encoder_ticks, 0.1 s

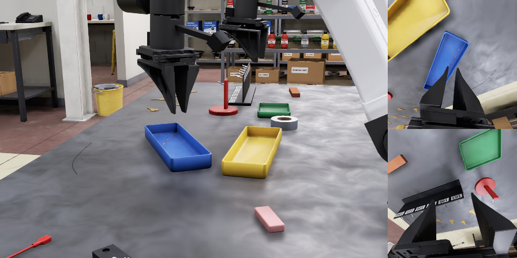R joints 1 20 80 76 90 0, 398 -296 125, 9 1 -100, -2 100 0, 75. L joints 20 31 70 76 90 -20, 422 187 97, 5 -1 -100, 64 77 2, 17. Camera 127 912 270, 34 -91 -26, -94 -34 -1
2055,2274,2953,2909,3069,2043,75,2272,2401,2844,2915,3075,1820,17

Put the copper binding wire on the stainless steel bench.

2055,2274,2953,2909,3069,2043,75,2311,2503,2730,2921,3077,1772,17
